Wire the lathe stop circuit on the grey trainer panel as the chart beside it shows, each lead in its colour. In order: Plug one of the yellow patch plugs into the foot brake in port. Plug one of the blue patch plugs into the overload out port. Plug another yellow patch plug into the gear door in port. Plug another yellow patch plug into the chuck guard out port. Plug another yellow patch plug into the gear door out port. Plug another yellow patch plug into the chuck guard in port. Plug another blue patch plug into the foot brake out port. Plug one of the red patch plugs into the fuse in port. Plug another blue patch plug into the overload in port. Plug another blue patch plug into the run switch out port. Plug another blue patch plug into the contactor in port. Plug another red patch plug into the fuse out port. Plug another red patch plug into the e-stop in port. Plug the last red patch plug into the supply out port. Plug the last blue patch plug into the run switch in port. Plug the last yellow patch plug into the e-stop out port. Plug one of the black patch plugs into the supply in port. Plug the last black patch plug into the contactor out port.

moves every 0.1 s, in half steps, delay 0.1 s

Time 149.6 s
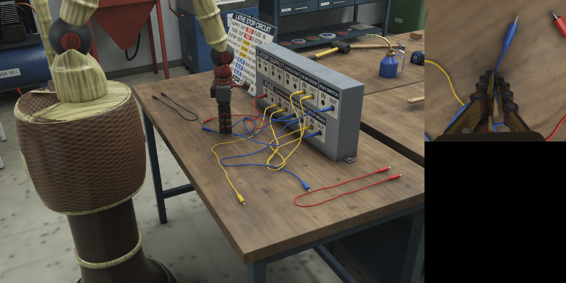C528 R504671596499600500508500600002e467504585

hold
hold
R500498500
R500498500
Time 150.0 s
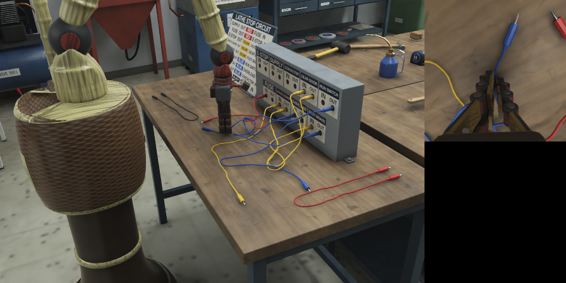C528 R504671596499600500508500600002e467504585

hold
hold
R499498497500500500523
R499496497
